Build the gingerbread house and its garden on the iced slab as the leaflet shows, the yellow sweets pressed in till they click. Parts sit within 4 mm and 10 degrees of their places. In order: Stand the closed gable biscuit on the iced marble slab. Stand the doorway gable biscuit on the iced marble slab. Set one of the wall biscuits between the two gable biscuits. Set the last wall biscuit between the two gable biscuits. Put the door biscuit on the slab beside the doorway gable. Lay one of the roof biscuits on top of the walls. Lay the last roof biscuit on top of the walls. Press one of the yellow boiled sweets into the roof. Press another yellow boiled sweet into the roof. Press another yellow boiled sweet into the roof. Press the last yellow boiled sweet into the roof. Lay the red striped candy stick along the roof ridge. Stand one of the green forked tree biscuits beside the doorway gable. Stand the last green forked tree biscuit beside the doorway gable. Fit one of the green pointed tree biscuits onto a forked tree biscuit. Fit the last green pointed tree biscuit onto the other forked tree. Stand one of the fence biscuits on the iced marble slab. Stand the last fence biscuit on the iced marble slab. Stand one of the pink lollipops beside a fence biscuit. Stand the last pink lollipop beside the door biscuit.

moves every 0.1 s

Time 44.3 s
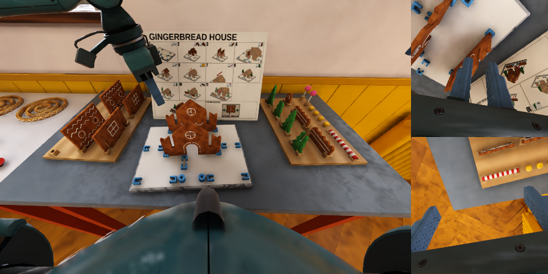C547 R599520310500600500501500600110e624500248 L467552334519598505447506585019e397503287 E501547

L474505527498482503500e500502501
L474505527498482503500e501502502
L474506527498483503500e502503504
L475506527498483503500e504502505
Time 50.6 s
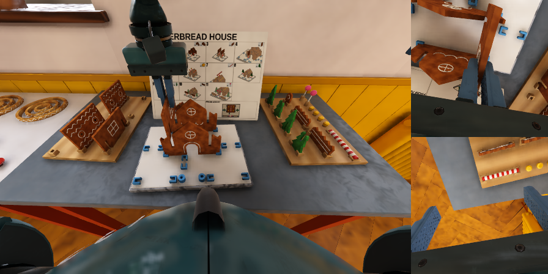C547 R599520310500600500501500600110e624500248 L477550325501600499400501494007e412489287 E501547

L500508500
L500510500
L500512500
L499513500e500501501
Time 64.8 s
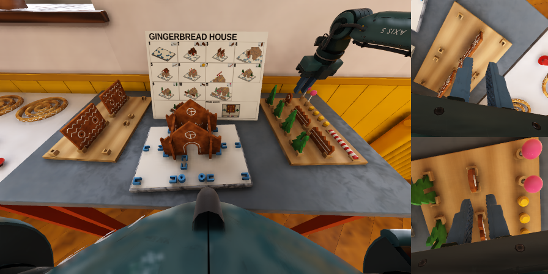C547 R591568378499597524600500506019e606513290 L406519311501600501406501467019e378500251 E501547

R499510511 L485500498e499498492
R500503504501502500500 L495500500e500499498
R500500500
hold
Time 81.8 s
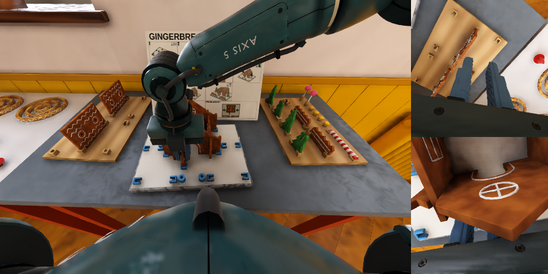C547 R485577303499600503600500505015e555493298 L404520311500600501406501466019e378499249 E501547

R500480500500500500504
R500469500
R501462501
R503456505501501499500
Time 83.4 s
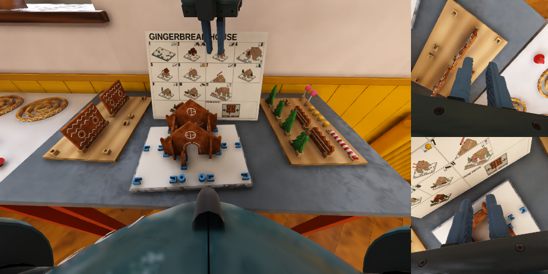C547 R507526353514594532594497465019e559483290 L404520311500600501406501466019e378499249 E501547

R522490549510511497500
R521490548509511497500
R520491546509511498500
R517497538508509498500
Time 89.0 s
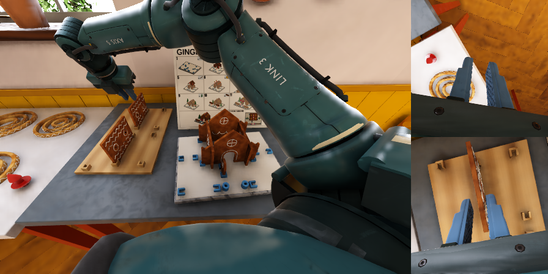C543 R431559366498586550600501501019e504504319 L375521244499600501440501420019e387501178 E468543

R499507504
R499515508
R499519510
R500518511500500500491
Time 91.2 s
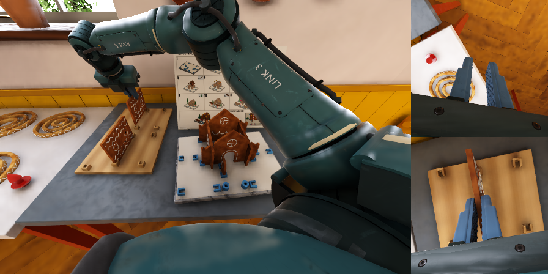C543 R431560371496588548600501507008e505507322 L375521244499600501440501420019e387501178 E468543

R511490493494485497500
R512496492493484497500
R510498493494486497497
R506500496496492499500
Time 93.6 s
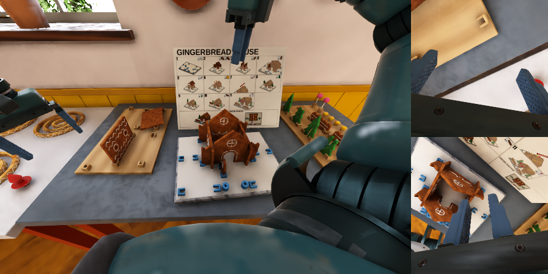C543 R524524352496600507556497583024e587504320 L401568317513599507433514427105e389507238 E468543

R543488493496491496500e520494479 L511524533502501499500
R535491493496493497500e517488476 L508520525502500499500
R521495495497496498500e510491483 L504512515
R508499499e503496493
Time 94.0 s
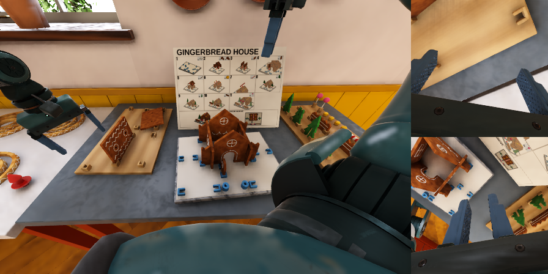C543 R539520349499600501547500589024e594501312 L405576328514599509433516427105e393513249 E468543

hold
hold
hold
hold
B501501497
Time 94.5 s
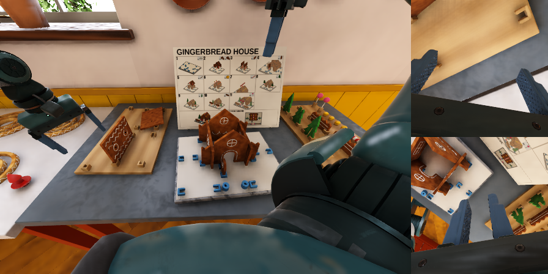C543 R539520350500600501546499589024e595500312 L405576328514599509433516427105e393513248 E468543

B504504488
B509509474
B514513459
B518517447
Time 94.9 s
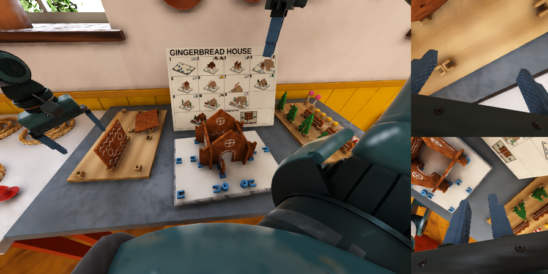C543 R539520350500600501547499589024e595500312 L405576328514599509433517427105e393513248 E468543

B521519438
B523521432
B524522429
B524522430
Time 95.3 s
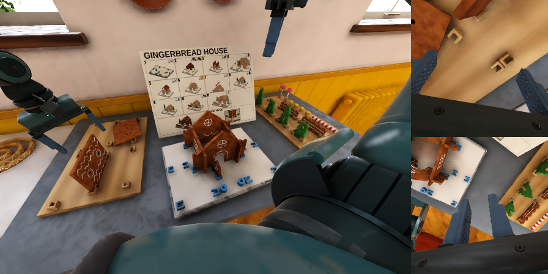C543 R539520350500600501547499589024e595500312 L405576328514599509433516427105e393513248 E468543

B523521433
B521519439
B518516448
B513512460
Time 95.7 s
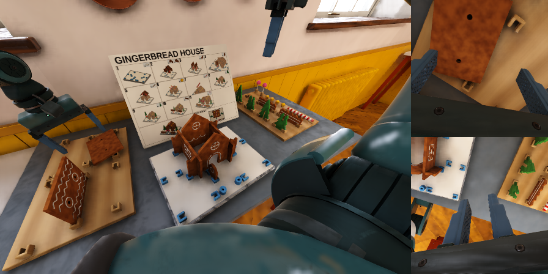C543 R539520350500600501547499589024e595500312 L405576328514599509433516427105e393513248 E468543

B508508474
B504504488
hold
hold
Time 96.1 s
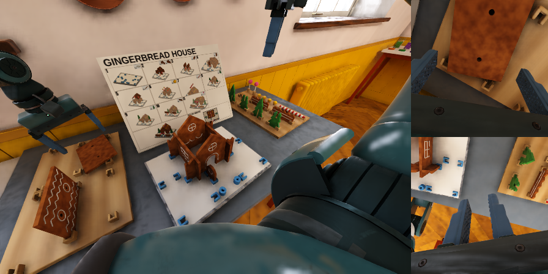C543 R539520350500600501547499589024e595500312 L405576328514599509433516427105e393513248 E468543

hold
hold
hold
L500506500
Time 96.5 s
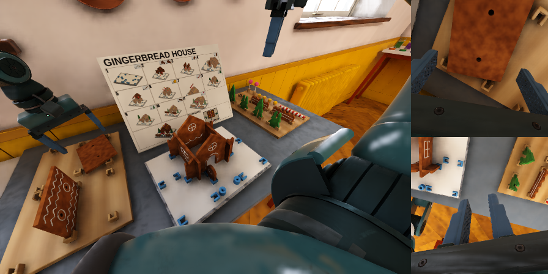C543 R539520350500600501547499589024e594500312 L405576328514599509433516427105e393513248 E468543

L500510501500500499500
L500508501
hold
hold
hold
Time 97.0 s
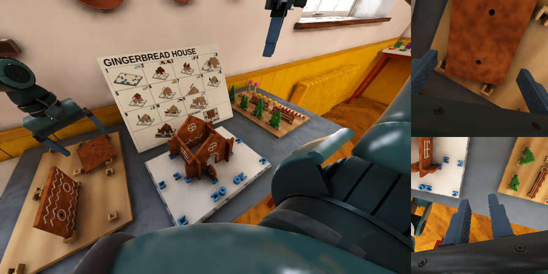C543 R539520350500600501547499589024e594500312 L405579328515598509433517427105e392514249 E468543

L501502500499500500500
L501505500499501500500
L501506501
L501505501
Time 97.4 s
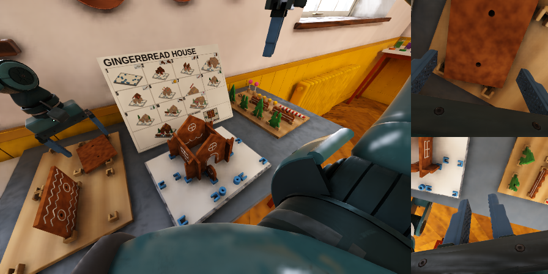C543 R539520350500600501547499589024e594500312 L405581328515599508433516428105e393515250 E468543

L501505500499500500500
L501506500
L501506501
L501506501
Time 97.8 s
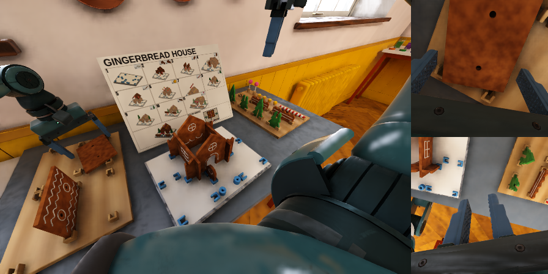C543 R539520350500600501547499589024e594500312 L405583328515599507433516428105e393517251 E468543

L501505500
L501505500
L501505500
L501504500
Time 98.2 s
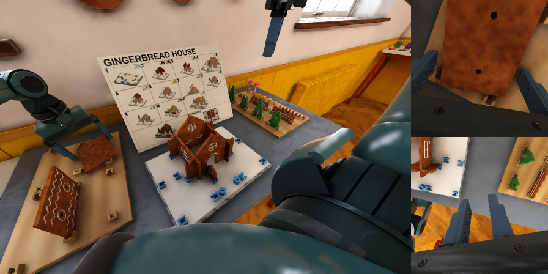C543 R539520350500600501547499589024e594500312 L406585329515599507433516428105e393518251 E468543

L500502500
hold
hold
L500501500500500500486
hold
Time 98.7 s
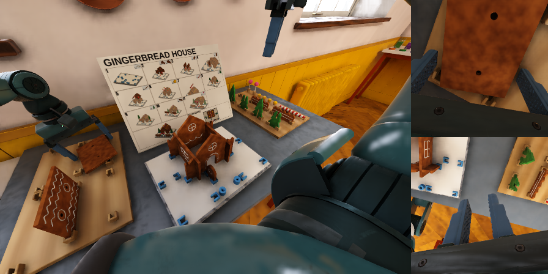C543 R539520350500600501547499589024e594500312 L406586329515599507433515428104e393518251 E468543

hold
hold
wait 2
L500498501
L500492501
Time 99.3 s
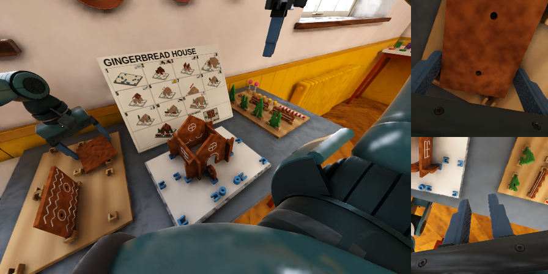C543 R539520350500600501547499589024e594500312 L406586329515599507433515428093e393518251 E468543

L500487500
L500485500
L502482499501501499500e502489497
L508476497503502497500
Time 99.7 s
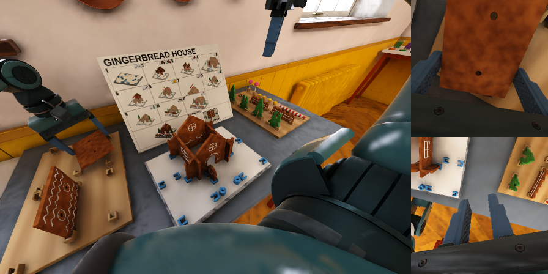C543 R539520350500600501547499589024e595500312 L406579329516598508432516428093e393515250 E468543

L513470495506503494500
L519463492508504491500
L523458491510505489500
L525457490511505488500e489490476
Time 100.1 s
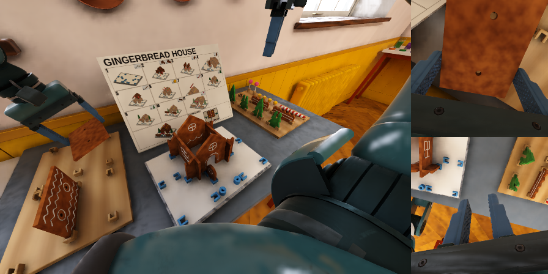C543 R539520350500600501547499589024e594500312 L414563326528594519431533435093e389510241 E468543

L525458490511505488500
L525459490511506488500
L525460490511506487500
L524460490510505488500e493499483
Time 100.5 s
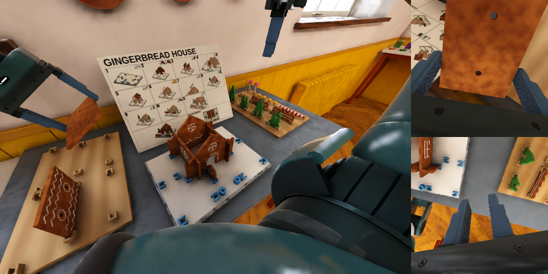C543 R539520350500600501547499589024e594500312 L425545321546583531435556449093e385509231 E468543

L523464491510505489500e494500485
L519473492508504490500e495502489
L513484494506503493500
L507492497
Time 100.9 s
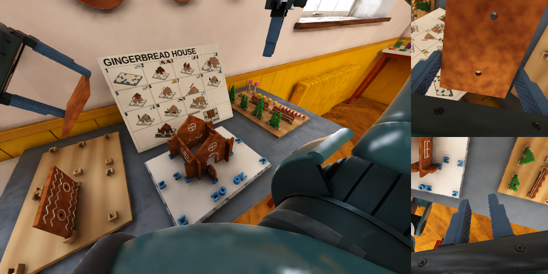C543 R539520350500600501547499589024e594500312 L433532318559571538440570461093e382509226 E468543

L502498499501501499500
L500500500
hold
R499500499501499500500
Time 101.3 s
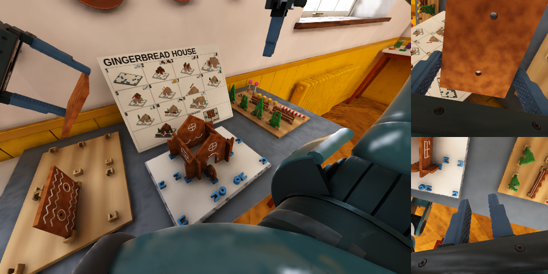C543 R539520350500600501547499589024e594500312 L434531317560570539441571462093e382509226 E468543

R495500498502496501500
R490500497504493501500e500503503
R485499495506489501500e499505506
R482499493507486502500e498505506
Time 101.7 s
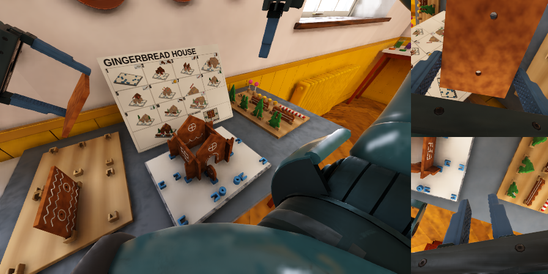C543 R535520348498600507537494593024e594502313 L434532318560570538441571462093e382509226 E468543

R480499493507485502500e498505506
R480499492508484502500e497505506
R479499492508484502500e497504505
R479499493508485502500
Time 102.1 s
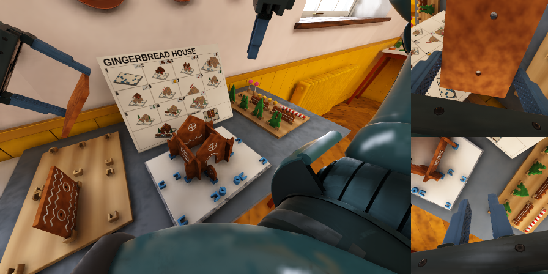C543 R526519344493598518514483598024e593503315 L434532318560571538441571462093e382509226 E468543

R479498493508485503500
R479499492508484503500
R479499491508484502500
R479498492508484502500
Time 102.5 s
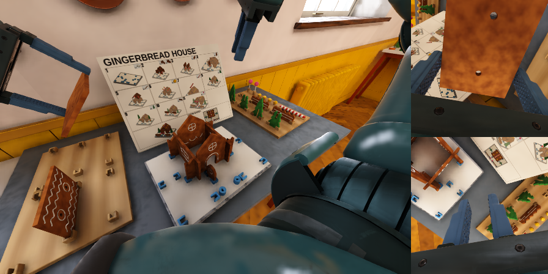C543 R517519341484595527491471595024e591502316 L434531318560571538441571462093e382509226 E468543

R479498492508485502500
R479499492507485502500
R479499491507484502500
R479498491508484503500
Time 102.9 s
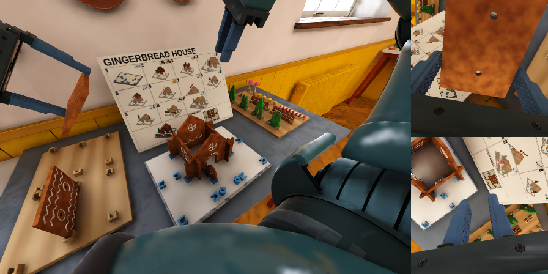C543 R508518337474591533470460587024e590501317 L434531318560571538441571462093e382509226 E468543

R479498491508484503500
R479499492508485502500
R478499492508485502500
R478498491508484502500
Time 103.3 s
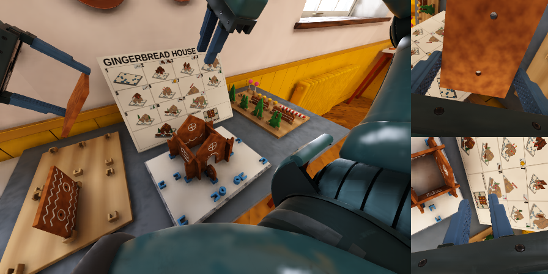C543 R498518333463585537452449571024e588501318 L434531318560571538441571462093e382509226 E468543

R479498491508484502500
R479498490508484503500
R479498490508485503500
R479498491508485502500
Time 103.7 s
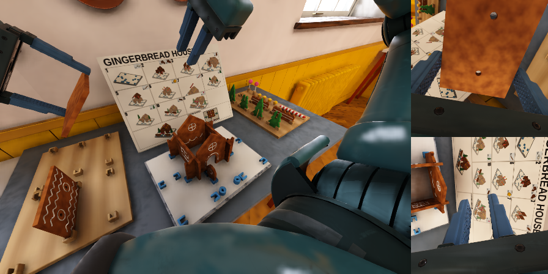C543 R489517329451579536439439551024e585500320 L434531318560571538441571462093e382509226 E468543

R478499490508484502500
R478498490508484502500
R479498490508485502500
R479499490508485503500
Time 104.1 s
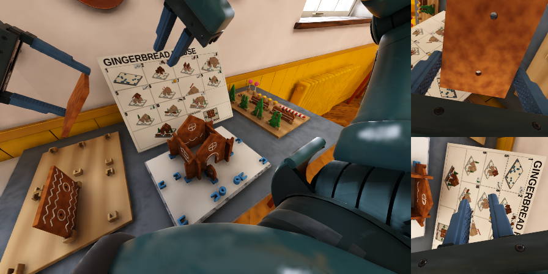C543 R479516324441574533431433527024e581500322 L434531318560571538441571462093e382509226 E468543

R479499490508484503500
R479499490508484502500
R478499489508484502500
R479498489508485502500e491498504
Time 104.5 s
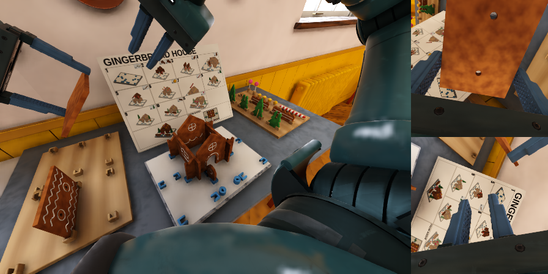C543 R470516319431568526430428501024e577500324 L434531318560571538441571462093e382509226 E468543

R480499489507485502500e491498504
R480499489508484503500e490500505 L500500500
R479500489508484503500
R480502489507485502500
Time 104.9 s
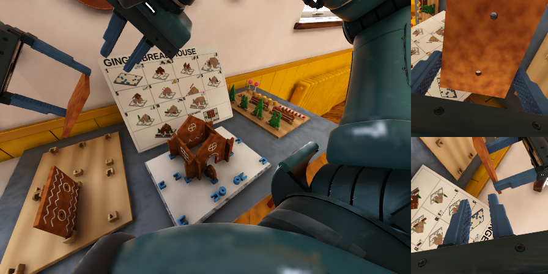C543 R460516314424563516435427476024e572500326 L434532318560571538441571462093e382509226 E468543

R483503491506487501500
R488504493505491501500
R494502497503495501500
hold
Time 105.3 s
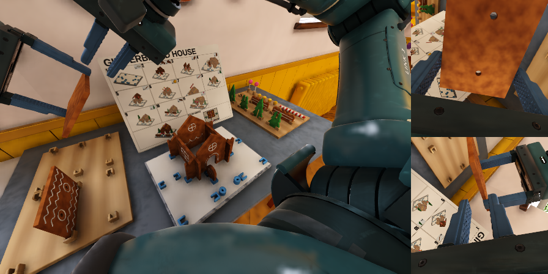C543 R455517311421561510441429462024e568501329 L434532318560571538441571462093e382509226 E468543

hold
R493504499500501500495
R486509499
R484512500501500500500
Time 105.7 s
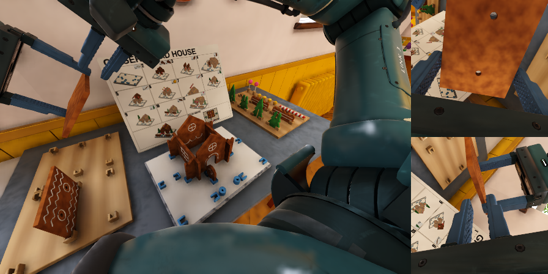C543 R452519311421561510441429462019e566500329 L434532318560570538441571462093e382509226 E468543

R484512501
R484512502
R484512502
R485511502e488498501
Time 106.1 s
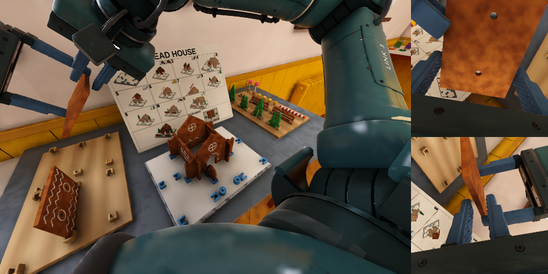C543 R445524311421560510441429461019e559500331 L434532318560571538441571462093e382509226 E468543

R488510502
R493505501
R498502500
hold
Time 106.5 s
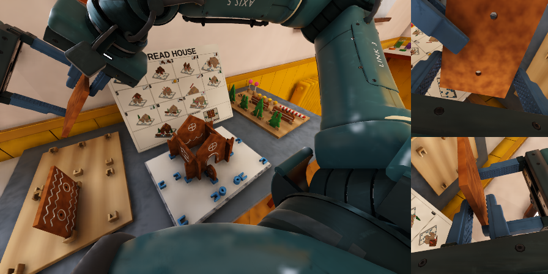C543 R441527312421560510441429461019e556499331 L434532318560570538441571462093e382509226 E468543

R500500500500500500491
hold
R500500500
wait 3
R500500500500500500497
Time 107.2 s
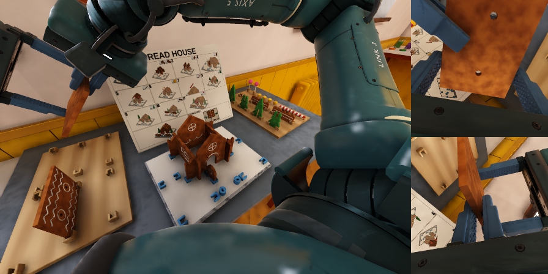C543 R441527312421560510441429461010e556500331 L434532318560570538441571462093e382509226 E468543

hold
hold
hold
hold
L500500500500500500512
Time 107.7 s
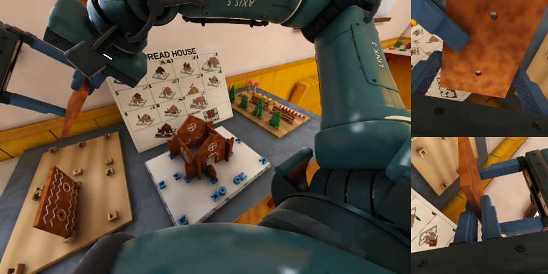C543 R441527312421560510441429461007e556500331 L434532318560570538441571462094e382509226 E468543

hold
hold
hold
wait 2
L494493496
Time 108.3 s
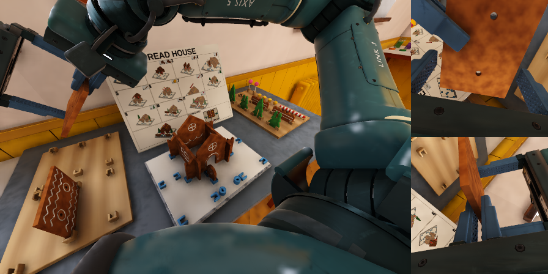C543 R441527312421560510441429461007e556499331 L434531317560571538441571462105e382509226 E468543

L488486492
L484481490
L483479489499500500500
L480481482497498503500
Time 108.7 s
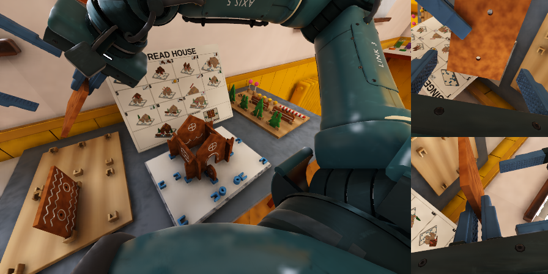C543 R441527312421560510441429461007e556499331 L426523312559571538441570461105e382508222 E468543

L477485474495496506500e500489480
L473491466493495508500e500488474
L470497460491495510500
L467500457490494511500
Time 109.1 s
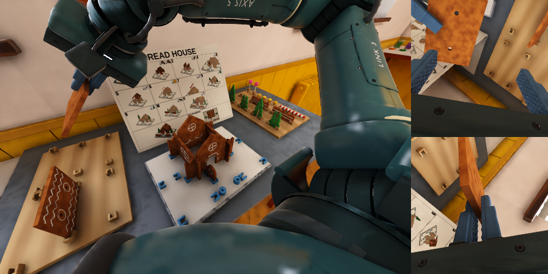C543 R441527312421560510441429461007e556500331 L414520296546582533436557449105e381504211 E468543

L467499457490494511500
R502501500498502499500 L467499457490494510500
R505502501496505497500 L467500458489494510500e501498476
R507503502493509495500 L466500457489494511500
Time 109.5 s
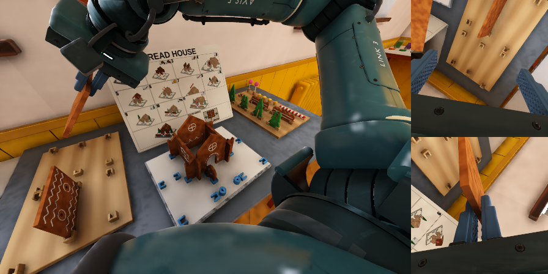C543 R443528312423563511437429468007e556499330 L400520277530592523434538435105e381504200 E468543

R509504502491511494500 L467499457490494511500
R510506503490512493500 L466499457490494511500
R511506503489513493500 L467499457489494511500e503500480
R511505502490513493500 L469499459490494511500e509491476
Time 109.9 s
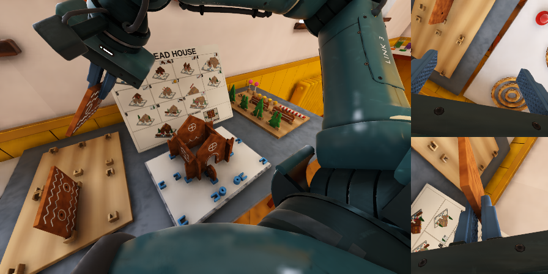C543 R447530313433573514426434492007e556497329 L385519258513599511436517425105e381505190 E468543

R510504502491512493500 L471499462491495510500e516483472
R510505502490511493500 L475502467492495508500e516485475
R510506502490512493500 L480506474494496507500e511492480
R511506502490513493500 L487506484496498504500e506497488
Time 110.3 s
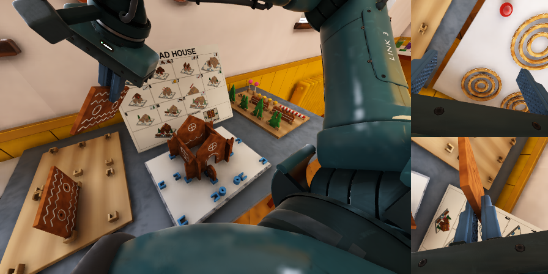C543 R452533314445582514420443516007e554495328 L376521245502600502440502420105e387500180 E468543

R511505501489513493500
R511505502489513493500 L499500500499500501500
R511505502490513493500
R511505501490513493500
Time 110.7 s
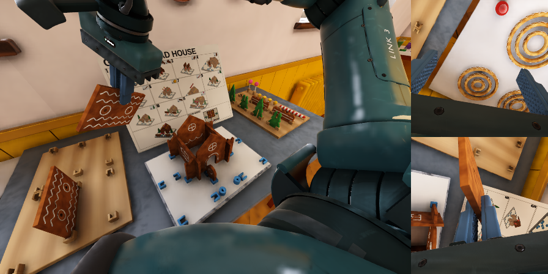C543 R457535315456589511420456540007e554494327 L375521244501600500440501420105e388500179 E468543

R511505501489512493500e499497498
R511505501489512493500
R511504500490513493500
R511504500490513493500
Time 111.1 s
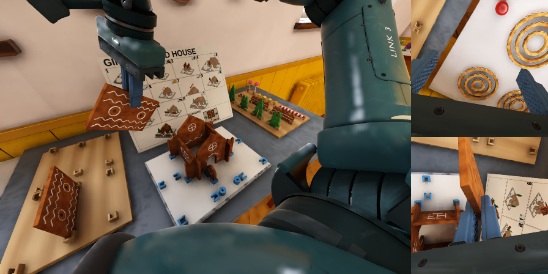C543 R462537315468595503426473562007e553493327 L375521245501600500440501420105e388500179 E468543

R510504501489513493500
R510505501489513493500
R511505500489512492500
R511504500490512492500
